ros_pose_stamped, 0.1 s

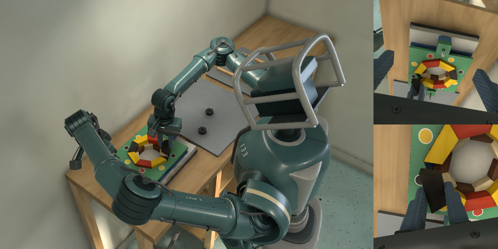R 427 -76 128, -1 0 -100, 98 17 -1, 25. L 510 157 255, -7 -28 -96, 97 -26 0, 110. Base. Camera 6 758 1139, 27 -66 -70, -93 -38 0
right_pose: {position: {x: 0.4273, y: -0.0764, z: 0.1279}, orientation: {x: -0.643, y: -0.766, z: 0.002, w: 0.005}}
right_gripper: {position: 0.0247}
left_pose: {position: {x: 0.5100, y: 0.1572, z: 0.2550}, orientation: {x: 0.785, y: 0.603, z: -0.115, w: 0.088}}
left_gripper: {position: 0.1100}
base: {forward: 0.0000, left: 0.0000, turn_left: 0.000}

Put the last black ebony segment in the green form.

right_pose: {position: {x: 0.4277, y: -0.0745, z: 0.1219}, orientation: {x: -0.638, y: -0.770, z: 0.001, w: 0.005}}
right_gripper: {position: 0.0000}
left_pose: {position: {x: 0.5100, y: 0.1571, z: 0.2551}, orientation: {x: 0.785, y: 0.603, z: -0.115, w: 0.088}}
base: {forward: 0.0001, left: -0.0001, turn_left: 0.000}
